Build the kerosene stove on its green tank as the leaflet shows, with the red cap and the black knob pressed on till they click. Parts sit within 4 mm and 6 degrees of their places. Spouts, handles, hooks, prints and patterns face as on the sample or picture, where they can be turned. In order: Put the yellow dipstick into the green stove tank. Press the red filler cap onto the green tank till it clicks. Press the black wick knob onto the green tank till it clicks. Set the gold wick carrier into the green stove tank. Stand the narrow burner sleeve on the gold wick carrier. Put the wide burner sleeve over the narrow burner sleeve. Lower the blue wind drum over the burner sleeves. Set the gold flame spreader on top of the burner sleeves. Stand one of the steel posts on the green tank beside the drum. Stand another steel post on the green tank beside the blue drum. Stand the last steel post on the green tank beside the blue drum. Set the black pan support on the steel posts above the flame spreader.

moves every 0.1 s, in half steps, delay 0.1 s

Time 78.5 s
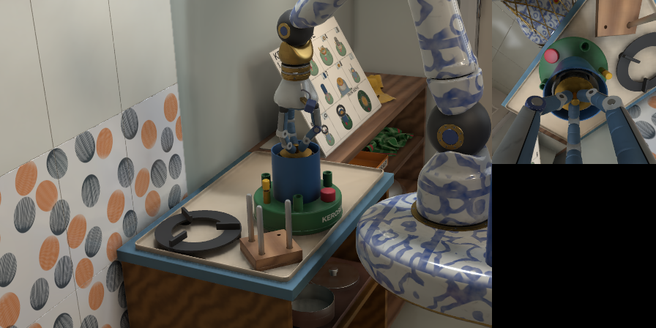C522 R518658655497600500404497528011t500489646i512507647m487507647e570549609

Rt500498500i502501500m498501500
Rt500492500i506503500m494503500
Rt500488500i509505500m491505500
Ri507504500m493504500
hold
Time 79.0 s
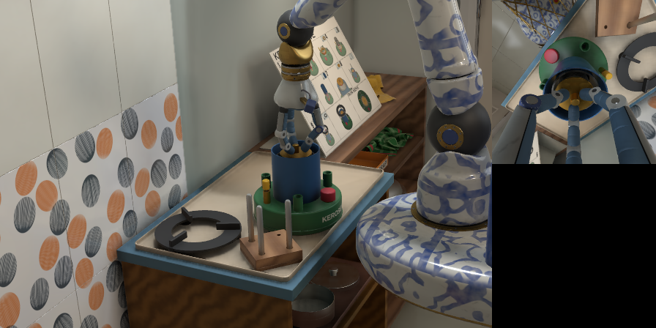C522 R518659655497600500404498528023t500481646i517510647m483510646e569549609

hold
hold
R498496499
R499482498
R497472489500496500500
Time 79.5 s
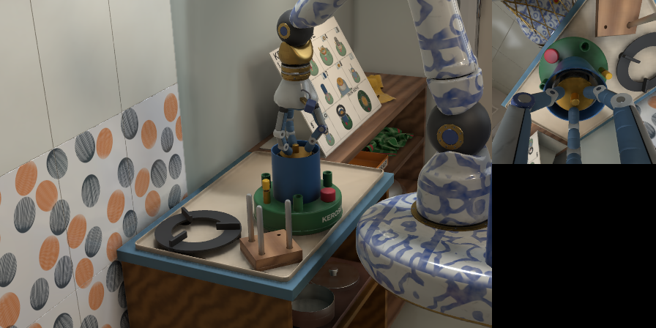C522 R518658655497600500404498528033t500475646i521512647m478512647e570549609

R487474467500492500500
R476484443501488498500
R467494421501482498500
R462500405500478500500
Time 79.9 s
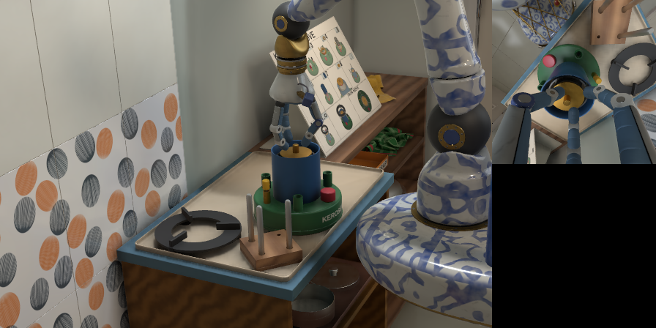C522 R515653647498600500403498522033t500475646i521513647m478512647e573548606

R459504400500474500500
R459508400498474499500
R457512399498474499500
R459514402500476500500
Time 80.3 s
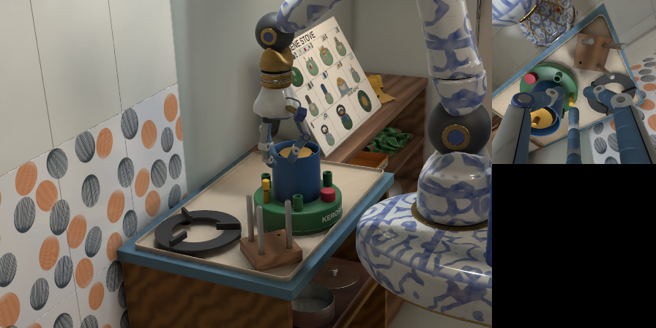C522 R507654626499600500400499504034t500475646i521513647m478512647e572548602

R461520407500478500500
R467524421498482499500
R480526450498490499500
R489524476498494501500
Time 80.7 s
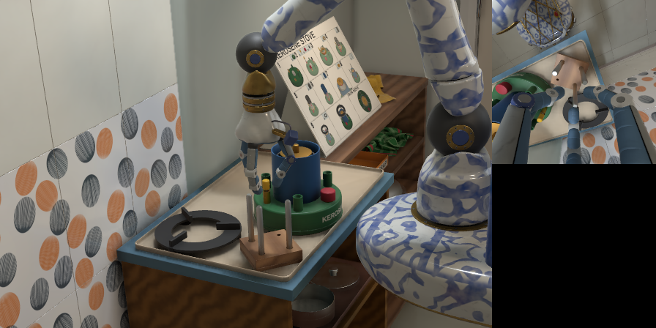C522 R498659606500600500401500488034t500475646i521513647m478512647e566549600

R497514491
hold
hold
hold
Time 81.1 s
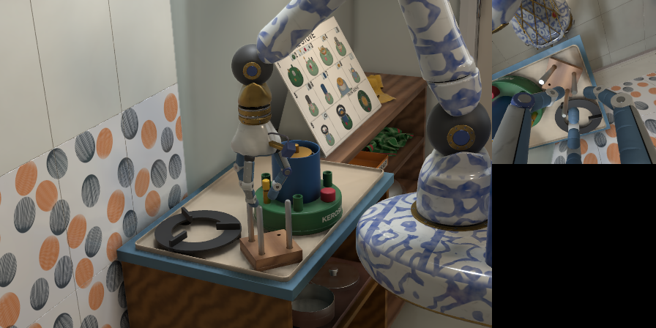C522 R497662602499600499401499485034t500475646i521513647m478512647e563550600

hold
R500508500t500501500i499499500m501500500
R500516500t500505500i496497500m504498500
R500524500e483506493
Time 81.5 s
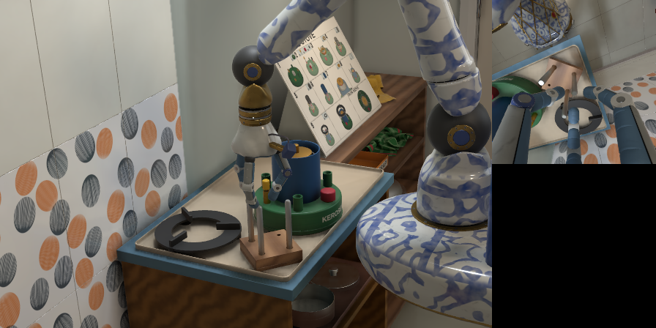C522 R497663602499600499401499485033t500476646i521512647m479512647e563550600

R500528500501502498500t500505500i495497500m504498500
R500524500t500505500i495497500m504498500
R500518500t500504500i495497500m504498500
R500510500t500505500i495497500m504497500
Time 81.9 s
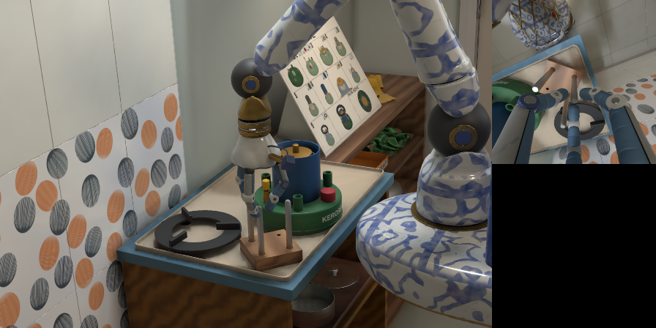C522 R497668603500600500401500486020t500482646i515509647m483510647e559551599

R500502500t500504500i495497500m504497500
Rt500505500i495497500m504497500
Rt500505500i495497500m505498500
Rt500503500i499499499m505498500
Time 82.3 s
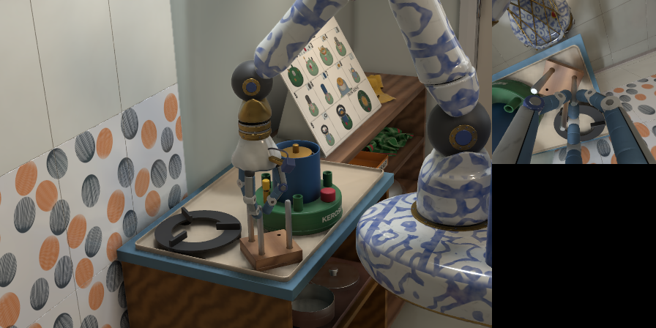C522 R497669603500600500401500486010t500487647i511506647m488507647e558552599

Rt500503499i495497497m504498498
Rt500508495i487493492m511493493
Rt500513492i481489488m516490488
Rt500510494i485491491m513492491
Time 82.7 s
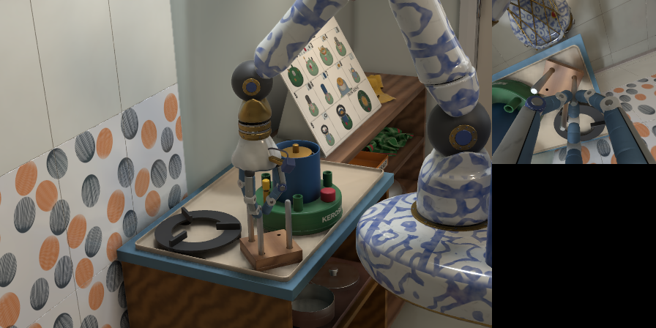C522 R497669603500600500401500486007t500489646i509505647m489506647e558552599

Rm513493492
Ri487492492
hold
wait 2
R500484500
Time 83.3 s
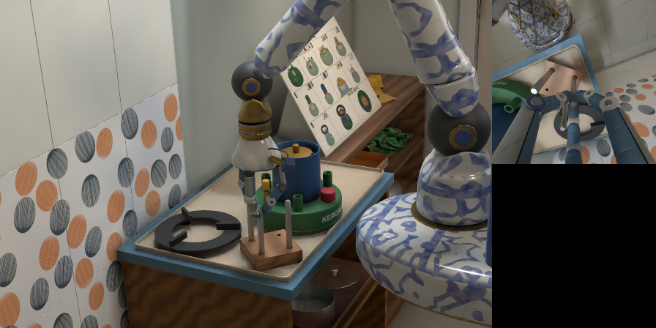C522 R497669603500600500401500486006t500489646i509505647m489506646e558552599

R500466500
R502448501500498500500
R502436501500496500500t500511495i486492491
R503424505500496500500t500512494i484491490m515492491
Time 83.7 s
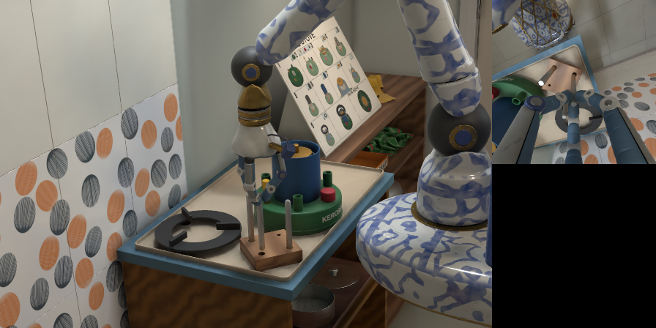C522 R497661602500600499401500485006t500489646i509505647m489506646e562550599

R507418511500494500500t500513493i482490488m517491489
R511422518500494500500t500514492i481489487m518490488
R515432525501494498500
R521446535501494498500
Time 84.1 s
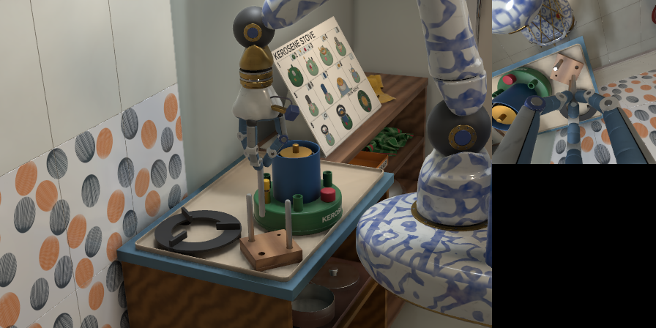C522 R499644605499600499402499480006t500489646i509505646m489506646e572547598

R527458544500494500500
R534468552500492500500
R541474565501492498500
R546478575501490498500
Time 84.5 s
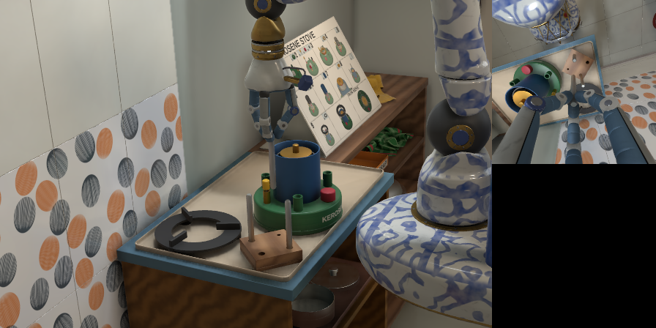C522 R505635616499600499403499475006t500489646i509505646m489506646e581546598

R552478585502490499500
R555476588502490499500
R555476588501488498500
R555476588501488498500
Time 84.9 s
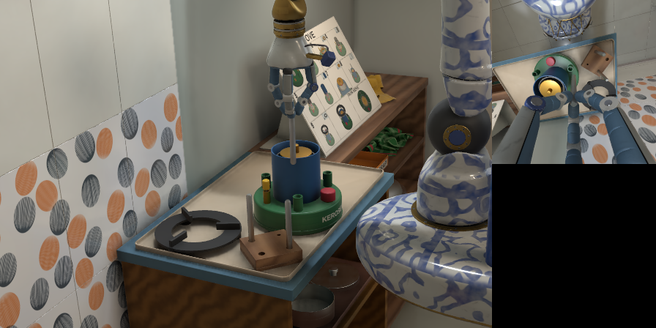C522 R516630634499600499405499467006t500489646i509505646m489506646e587546598

R554478585500490500500
R550482578501492498500
R542488569502492499500
R533502556502492499500
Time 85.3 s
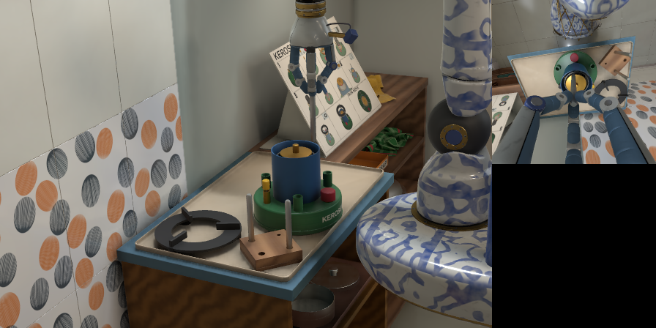C522 R528626652499600499408499460006t500489646i509505646m489506646e589546599

R527518544502494499500
R523536536501496498500
R517552528500494500500
R511566518502494501500
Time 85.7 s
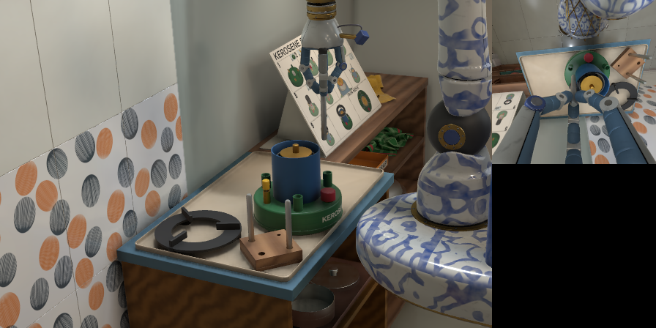C522 R534631661500600499410499456006t500489646i509505646m489506646e586546602

R507574511502494501500
R503564505
R499546502500498500500
R500524500
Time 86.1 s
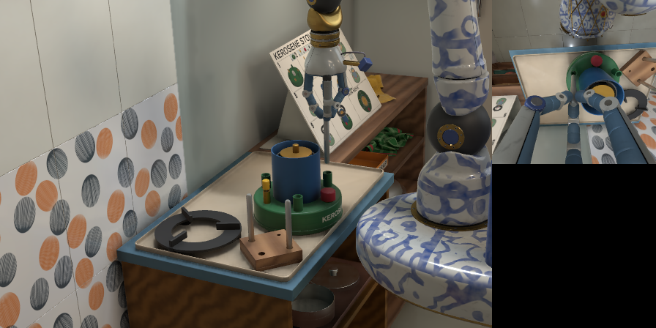C522 R535646664500600500412499453006t500489646i509505646m489505646e580547605

hold
hold
hold
R500500500i482488487
R500504500498500499500
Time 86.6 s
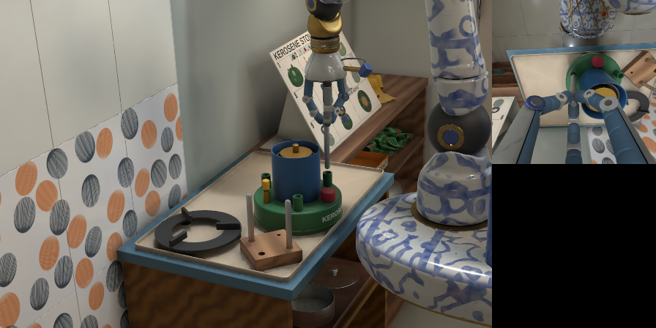C522 R535648664500600500412499453006t500489646i509505646m489505646e579547606

R500508500
R499510502498500499500
R500510500
R500510500
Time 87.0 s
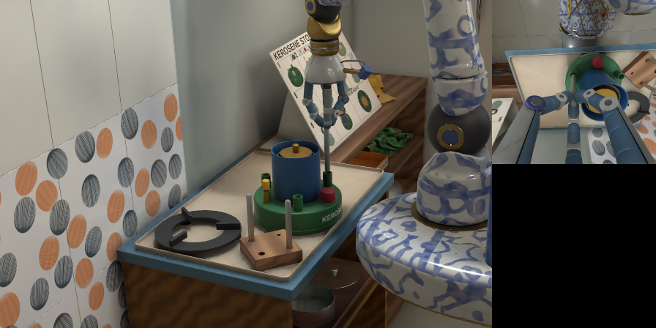C522 R535649664500600499412499453006t500489646i509505646m489505646e578547607

R500510500
R500508500
R500508500
R500510500
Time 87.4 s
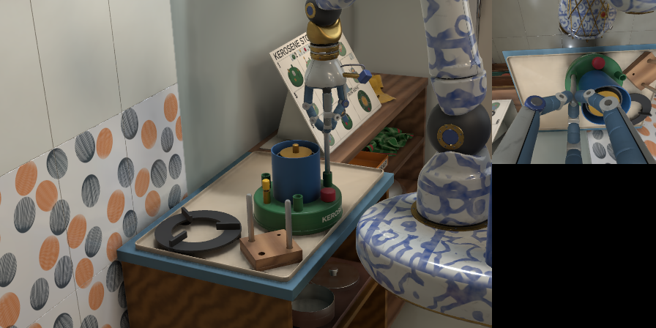C522 R535652664500600498412499453006t500489646i509505646m489505646e576547607

R500510500
R500508500
R500508500
R500510500
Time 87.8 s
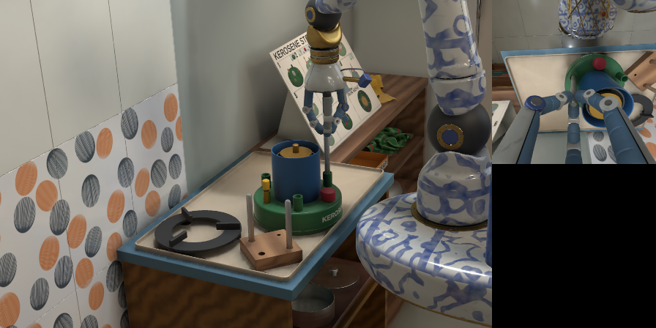C522 R535654664500600498412499453006t500489646i509505646m489505646e575548608

R500510500
R500510500
R500510500
R500508500
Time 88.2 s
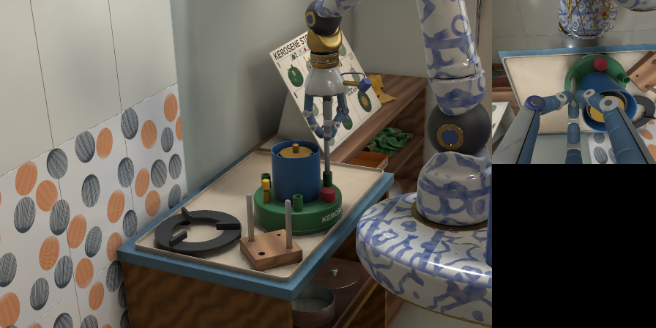C522 R535656664500600498412499453006t500489646i509505646m489505646e574548609

R500508500
hold
hold
hold
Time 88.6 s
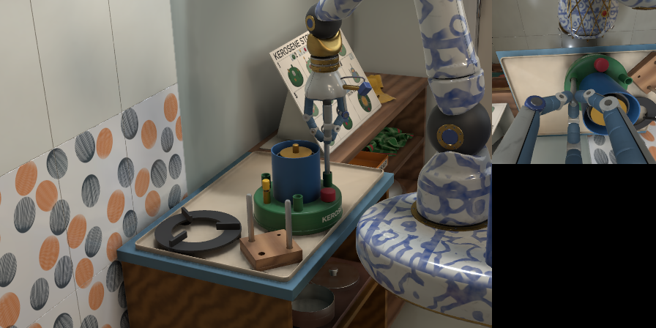C522 R535658664500600499412499453006t500489646i509505647m489506646e573548609

Rt500507497i491494495m510495495
Rt500501500i499500500m501500500
Rt500499500i501500500m499500500
Rt500499500i501501500m499501500
Rt500498499i502501499m498501499
Rt500497499i502501499
Rt500490500i509505500m492505500
Rt500489500i510506500m491505500
Rt500492501
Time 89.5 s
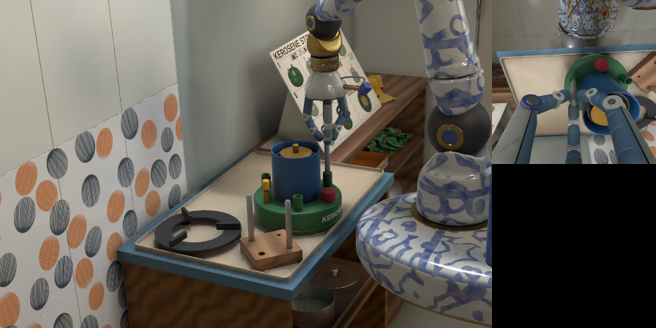C522 R535658664500600499412499453016t500483646i513507646m486508646e573548609

hold
hold
Rm500501501
R500492500
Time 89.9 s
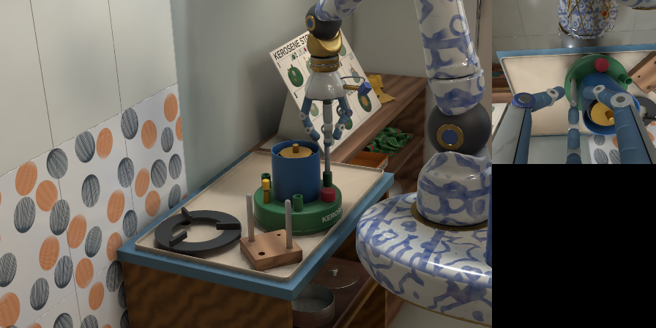C522 R535658664500600499412499453033t500475647i521512646m478512646e573548609

R500474500
R495462494
R489458488
R478466477
